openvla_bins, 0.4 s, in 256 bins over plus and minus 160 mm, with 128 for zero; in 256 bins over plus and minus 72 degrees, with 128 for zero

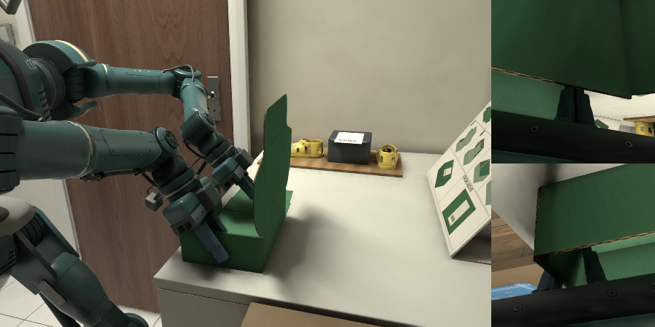R -38 150 634, 54 83 14, 27 -33 90, 25. L 34 82 803, 65 75 11, 23 -34 91, 1. Base. Camera 382, -3 -94 -33

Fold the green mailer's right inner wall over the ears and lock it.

127 131 122 128 128 128 44 128 128 128 128 128 128 0 128 128 128
